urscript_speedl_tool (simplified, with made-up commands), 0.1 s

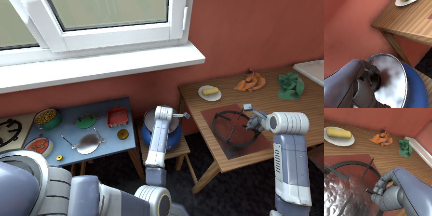R 400 525 341, -8 99 8, 59 -2 81, 0, tips 18 40 124, 21 54 122, 8 55 119, -12 60 122, -23 45 102. L 26 640 457, 0 100 1, -4 1 -100, 55, tips 15 2 124, 23 -93 126, 6 -44 74, -10 -41 66, -21 -39 60. Base. Head 13 49. Camera 637, 0 75 66, 100 0 0

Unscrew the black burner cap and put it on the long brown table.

right: speedl(in_tool([0.004, 0.000, 0.000, 0.00, 0.00, 0.00]), a=5)
right: rq_move(255)
right: set_thumb([0.000, 0.000, 0.000])
right: set_index([0.000, 0.000, 0.000])
right: set_middle([0.000, 0.000, 0.000])
right: set_ring([0.000, 0.000, 0.000])
right: set_little([0.000, 0.000, 0.000])
left: speedl(in_tool([-0.120, -0.032, -0.004, -0.07, 0.03, 0.25]), a=5)
left: rq_move(96)
left: set_thumb([0.000, 0.000, 0.000])
left: set_index([-0.008, -0.018, -0.005])
left: set_middle([0.000, 0.000, 0.000])
left: set_ring([0.000, 0.000, 0.000])
left: set_little([0.000, 0.000, 0.000])
set_base([0.004, 0.001, 0.01])
set_head([0.00, 0.00])
